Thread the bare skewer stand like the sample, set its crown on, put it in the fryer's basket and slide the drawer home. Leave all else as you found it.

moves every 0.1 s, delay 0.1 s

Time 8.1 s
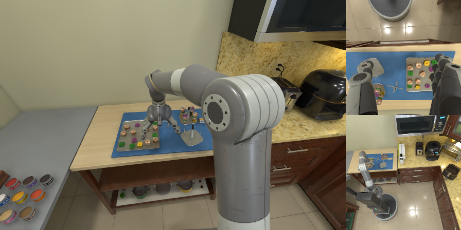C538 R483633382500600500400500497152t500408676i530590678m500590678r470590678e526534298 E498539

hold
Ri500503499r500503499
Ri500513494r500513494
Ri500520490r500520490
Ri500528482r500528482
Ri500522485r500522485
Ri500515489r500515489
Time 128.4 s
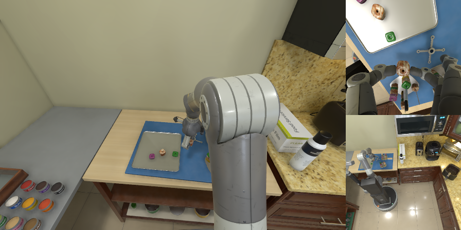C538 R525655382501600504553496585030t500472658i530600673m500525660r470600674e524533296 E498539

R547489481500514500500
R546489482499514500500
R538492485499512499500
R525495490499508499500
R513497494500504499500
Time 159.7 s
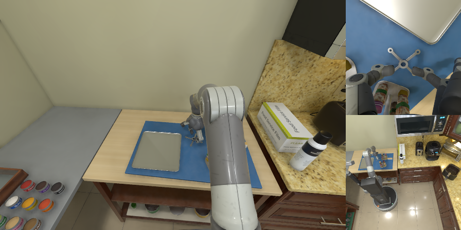C538 R533675412500600500465500594039t500467658i530624657m500530660r470624657e530555328 E498539

R501514500
R501512500
R500507500
hold
hold
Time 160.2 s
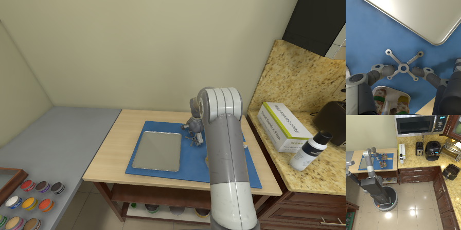C538 R534681412500600500465500594039t500467658i530624657m500530660r470624657e530557330 E498539

hold
Rt500509500m500492500
R500500500500501500500t500513500m500488500
Rm500488500
Rt500509500m500489500
Rt500499500m500499500
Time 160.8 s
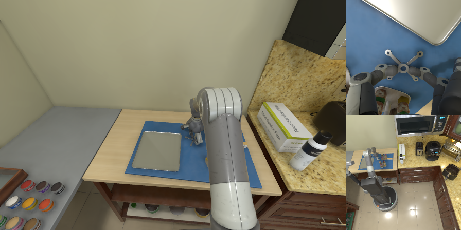C538 R534681412500600500465500594021t500477658i530624657m500521660r470624657e530557330 E498539

Rt500497499i500499501m500497498r500499501
Rt500499497i500493506m500494496r500493505
Rt500499498m500496497r500493506
R500499500t500502498i500492506m500494498r500492506
R500497500t500504499i500492506r500492506
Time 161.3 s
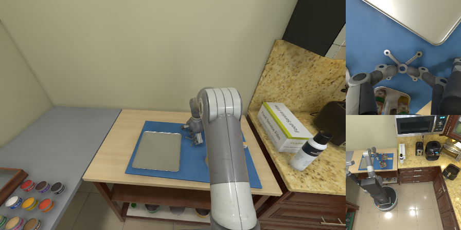C538 R534681412500600500465500594020t500475658i530620661m500518659r470619661e530557330 E498539

R500493500i500492506m500494499r500492506
R501486499t500505498i500492505m500493497r500492505
R504476495t500506498i500492505m500492497r500492505
R510466487500501500500i500492505m500491496r500492505
R516461478500502500500i500492505r500492505
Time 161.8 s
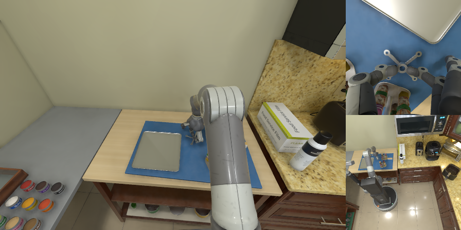C538 R534675411500600500465500594020t500475658i530608669m500518660r470608669e531553326 E498539

R519462473500502500500i500492505r500492505
R521464471499502500500
R522464470499502500500
R522466469499503500500
R523470468499504500500
